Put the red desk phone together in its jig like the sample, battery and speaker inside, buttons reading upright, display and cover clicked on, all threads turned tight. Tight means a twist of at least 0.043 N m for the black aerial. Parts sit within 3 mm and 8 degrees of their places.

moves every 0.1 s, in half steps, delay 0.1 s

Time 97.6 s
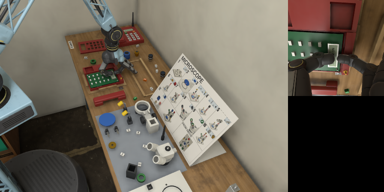C547 R471730501499600500592501538009t500483654i530623658m500515656r470624658e426560466

R499482498t500489508m500515508
R501462498t500490507m500513507r500501499
R500466500t500498502m500505502
R500484500t500504498m500494498
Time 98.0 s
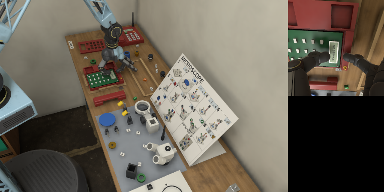C547 R471724501499600500592501538033t500472662i530625657m500529664r470623659e423556463

R500500500t500506496m500491496
Rm500492497
R500496500t500501498m500496497
R503478509500490500500t500504497i500497502m500492495r500499501
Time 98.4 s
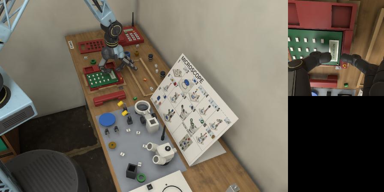C547 R471724501499600500592501538020t500478658i530625657m500520660r470623659e423556463

R508460521500474500500t500499500i500499500m500499500r500502498
R515462540500454500500t500500499i500499501m500496499r500501499
R523476555500438500500t500499501i500502498m500503502r500502498
R525492562500428500500r500503497
